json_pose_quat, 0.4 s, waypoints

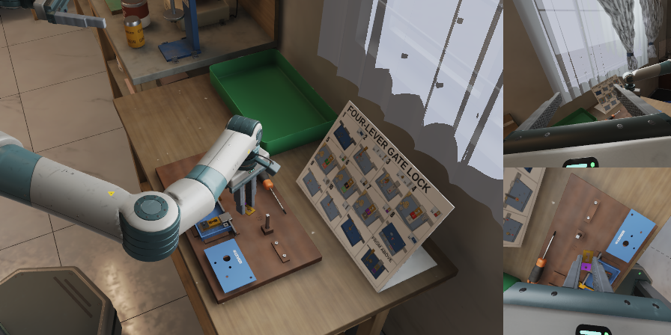R 548 -564 113, 0 0 -100, -100 5 0, 24. L 557 -101 512, 56 -83 -7, -83 -55 -12, 128. Base. Camera -51 -1135 1125, 51 47 -72, 67 -74 0
{"right": {"position": [0.548, -0.564, 0.113], "rotation": [0.002, -0.688, 0.725, -0.002], "gripper": 0.024}, "left": {"position": [0.557, -0.101, 0.512], "rotation": [0.283, 0.626, -0.382, 0.619], "gripper": 0.128}, "base": [0.000, 0.000, 0.000]}

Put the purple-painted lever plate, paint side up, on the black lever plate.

{"right": {"position": [0.510, -0.520, 0.086], "rotation": [0.001, -0.927, 0.376, -0.001], "gripper": 0.000}, "left": {"position": [0.556, -0.101, 0.512], "rotation": [0.283, 0.626, -0.382, 0.618]}}
